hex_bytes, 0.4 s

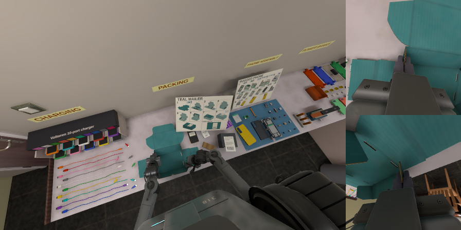R 112 955 -41, -33 90 -28, 92 23 -33, 7. L -140 935 31, -8 87 48, 98 -1 19, 6. Base. Head -20 69. Camera 1847, 0 93 36, 100 0 0

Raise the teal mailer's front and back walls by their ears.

7CD7F78017A591669BFFF8727FE85A7F55947F2FFF800800800800800
